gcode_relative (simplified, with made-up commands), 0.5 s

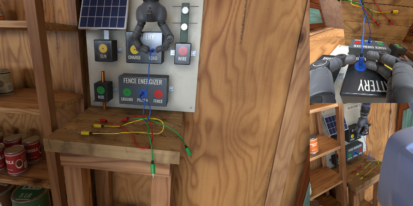R 882 -32 1045, 20 8 -98, -39 92 -1, 24, tips 0 -24 159, 15 23 160, -15 22 160. Camera 159 -465 1093, 83 48 -29, 50 -86 2

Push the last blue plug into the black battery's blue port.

G91 G1 X-4.3 Y-0.7 Z2.3 A0.1 B0.0 C-0.5 S23.9
M100 (thumb) 0.0 1.7 -0.3
M100 (index) 0.0 -1.0 0.0
